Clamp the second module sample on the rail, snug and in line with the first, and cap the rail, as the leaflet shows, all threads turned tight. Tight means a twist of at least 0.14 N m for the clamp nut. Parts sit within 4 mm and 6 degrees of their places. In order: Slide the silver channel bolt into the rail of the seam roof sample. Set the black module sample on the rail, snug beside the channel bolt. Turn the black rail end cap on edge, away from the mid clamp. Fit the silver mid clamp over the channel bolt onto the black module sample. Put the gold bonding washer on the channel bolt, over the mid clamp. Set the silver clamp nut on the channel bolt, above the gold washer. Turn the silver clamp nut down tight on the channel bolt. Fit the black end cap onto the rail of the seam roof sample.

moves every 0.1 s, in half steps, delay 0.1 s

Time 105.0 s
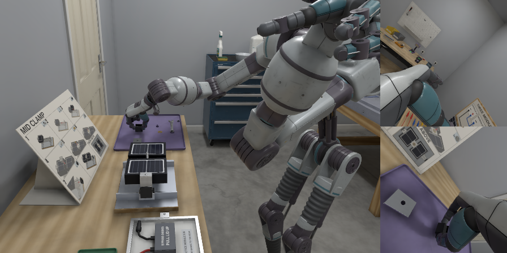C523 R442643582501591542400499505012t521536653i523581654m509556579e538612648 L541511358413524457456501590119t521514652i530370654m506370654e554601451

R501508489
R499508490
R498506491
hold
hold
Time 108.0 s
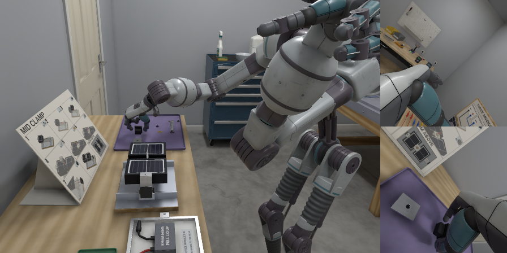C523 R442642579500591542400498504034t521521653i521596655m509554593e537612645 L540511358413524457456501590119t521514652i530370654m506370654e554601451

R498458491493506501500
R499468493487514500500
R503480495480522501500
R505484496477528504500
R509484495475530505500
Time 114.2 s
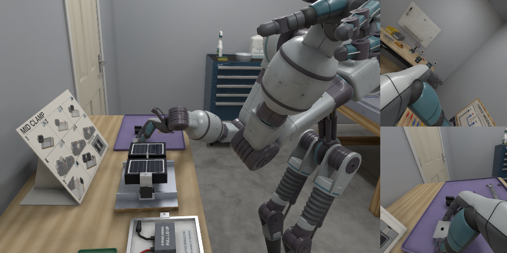C523 R447646553431572490486500599027t521525653i522590655m509554583e573653595 L540511358413524457456501590119t521514652i530370654m506370654e554601451

R503468492500488500500e490496519
R506458482500476500500e493494529
R509452474500468500500m500501498e495494534
R511456464500464500500e496494535
R513458454500462500500e492494531
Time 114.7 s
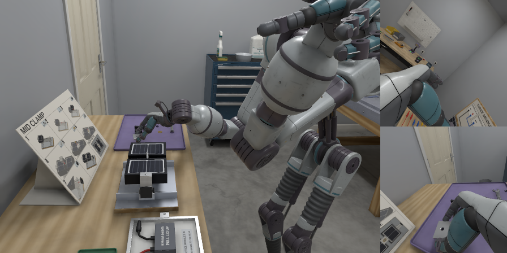C523 R448637548434572478468500595027t521525653i522590655m509554580e571651602 L540511358413524458456501590119t521514652i530370654m506370654e554601451

R513452444498462501500e487490525
R515450434498462501500e480490514
R518450429498462501500e475488508
R521450424499462498500e472488501
R519446418500460500500e465486493
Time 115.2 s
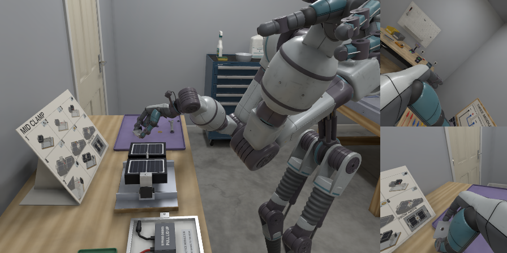C523 R453625531444572458439499579027t521525653i522590655m509555579e565649605 L540511358413525457456501590119t521514652i530370654m506370654e554601451

R519448415500460500500e463486487
R522452412497462500500e460486484
R521452411497462500500e459484480
R520454409498462501500e458482478
R520458412500460500500
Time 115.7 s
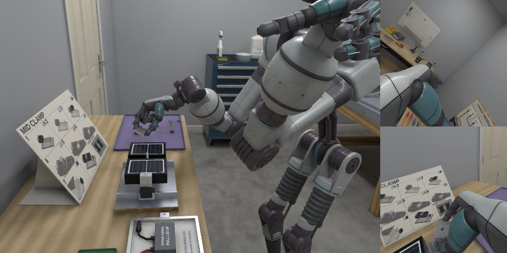C523 R460612508462572442416499554027t521525653i522590655m509555579e555645600 L540511358413524457456501590119t521514652i530370654m506370654e554601451

R519464415499460498500
R518470416499462498500
R516476420497462500500e463480482
R514480427497462500500e465478490
R512490434499462498500e469478495
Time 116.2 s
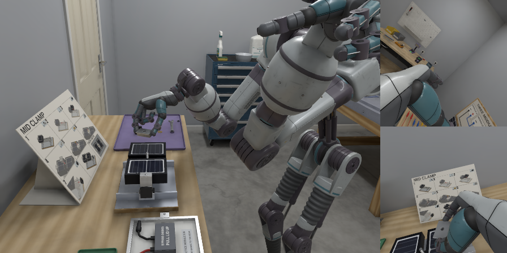C523 R466604486483572433403498522027t521525653i522590655m509555579e545639594 L540511357413524457456501590119t521514652i530370654m506370654e554601451

R510498441500460500500
R508510451498462501500
R504520465497472500500
R503526476499482498500
R501524486
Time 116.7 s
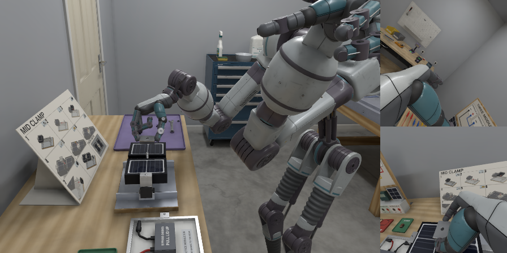C523 R469606473504572431400498493027t521525653i522590655m509555579e540636594 L540511358413525457456501590119t521514652i530370654m506370654e554601451

R501518492
R502512496
hold
hold
hold
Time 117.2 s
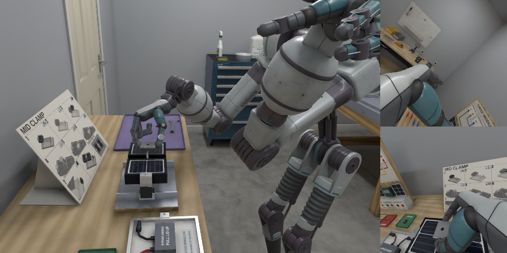C523 R469609471506572431400499491027t521525653i522590655m509555579e541637594 L540511358413524457456501590119t521514652i530370654m506370654e554601451

R497504500497500500500
R496508501
R496512501497500497500
R497510500
R499508498
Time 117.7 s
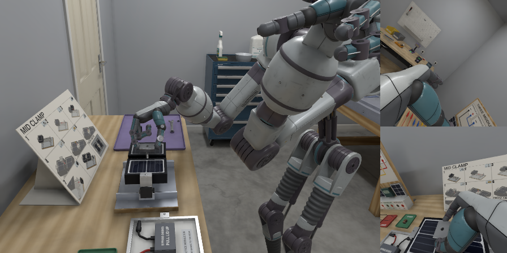C523 R469611471507571430400500491027t521525653i522590655m509555579e543638595 L540511358413524458456501590119t521514652i530370654m506370654e554601451

R500508500
R500508500
R500508500
hold
hold
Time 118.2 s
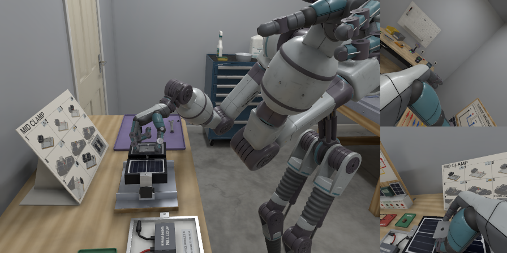C523 R469613471507571430400500491027t521525653i522590655m509555579e543638595 L540511358413524457456501590119t521514652i530370654m506370654e554601451

hold
R500504500
R500510500498500501500
R500512500
R500512500
R500510500
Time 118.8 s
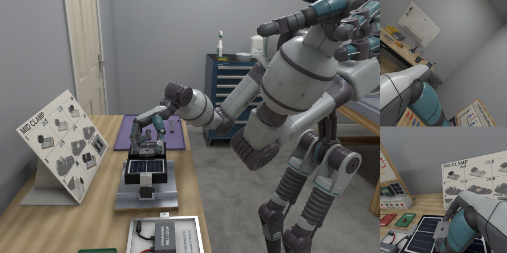C523 R468615471506570429400499491027t521525653i522590655m509555579e545639596 L540511358413524458456501590119t521514652i530370654m506370654e554601451

R500512500
R500510500
R500508500
R500508500
R500510500t500512498m500501500
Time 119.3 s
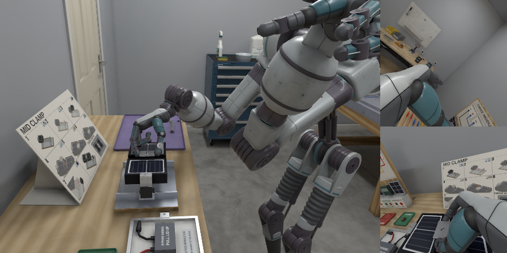C523 R468617471506570429400499491027t521525653i522590655m509555579e546640596 L540511358413524458456501590119t521514652i530370654m506370654e554601451

hold
hold
hold
Rt500506499i501494499
Rt501500500i500499500
Rt500499500i500501500
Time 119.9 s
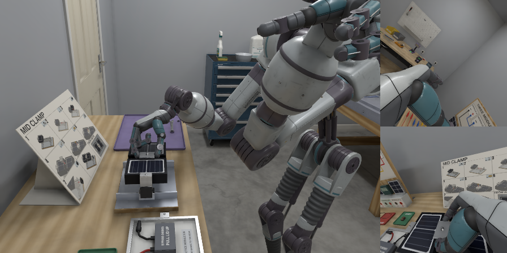C523 R468618471506570429400499491028t521524653i522590655m509556579e547640596 L540511358413524457456501590119t521514652i530370654m506370654e554601451

hold
Rt500499500i500501500
Rt500499500i500501500
Rt500496500i500504500
Rt500496500
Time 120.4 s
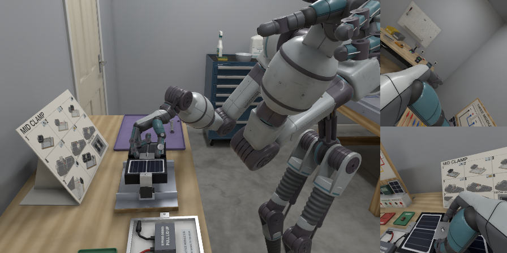C523 R468618471506570429400499491032t521522653i522593655m509556579e547640596 L540511358413524457456501590119t521514652i530370654m506370654e554601451

hold
Rt500499500
R498496501
R500486506
R499476508m500499503
R499472511m500499508
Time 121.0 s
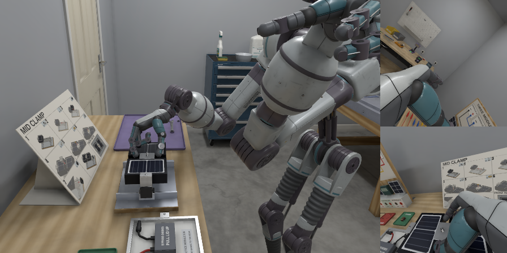C523 R468616472506570429400499491036t521519653i522596655m509556579e546639596 L540511358413524458456501590119t521514652i530370654m506370654e554601451

R499466511m500498509e481488508
R499462514m500499509
R499468511m500500506
Rm500501504
R500496500
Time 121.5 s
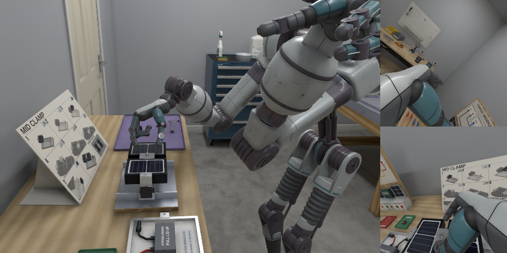C523 R468608475506570429400499491035t521519653i522596655m509554591e542637598 L540511358413524457456501590119t521514652i530370654m506370654e554601451

hold
Rm500500501
Ri500502500
Rt500493501i499510501
Rt500481502i500521501
Rt500473500i500528498
